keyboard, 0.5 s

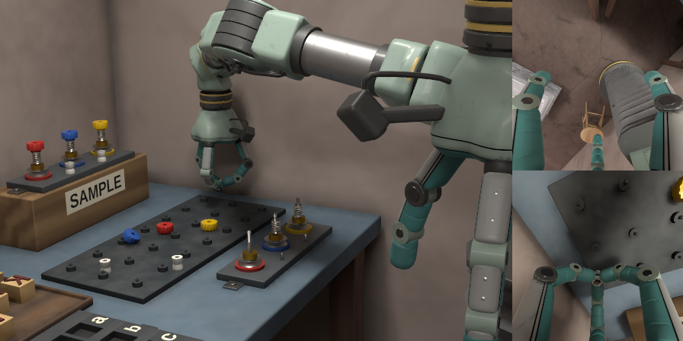R -78 429 1385, 0 100 0, -99 0 -17, 9, tips 0 -13 132, 11 6 131, -11 6 132. L 147 210 447, 0 100 0, -59 0 81, 142, tips 0 82 147, 71 -41 147, -71 -41 147. Base. Camera 468, -1 28 96, 100 2 0

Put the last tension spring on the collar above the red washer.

R> d17 r39 s93 q7 x9
